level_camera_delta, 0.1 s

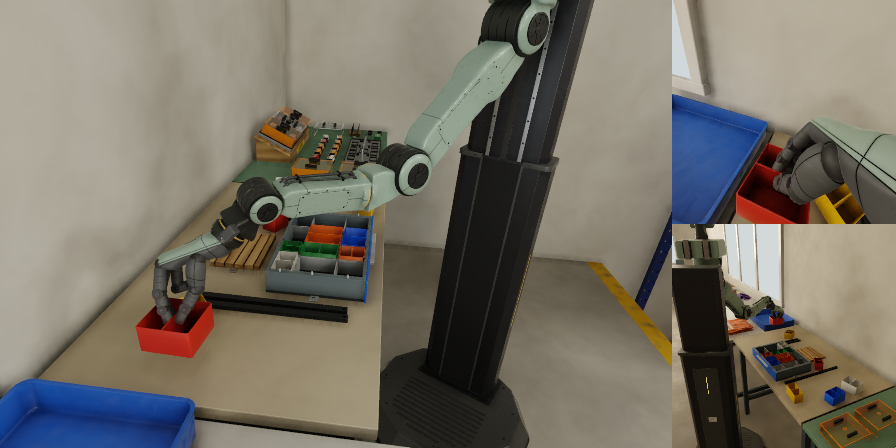R -275 506 642, -10 91 -39, -98 -4 18, 0, tips 19 47 148, 30 65 149, 8 64 150, -13 52 68. Base. Camera 653, 2 43 90, 100 -4 0

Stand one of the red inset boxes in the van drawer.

R502499502t501515495i499493497m499492496r500500500 B500500500
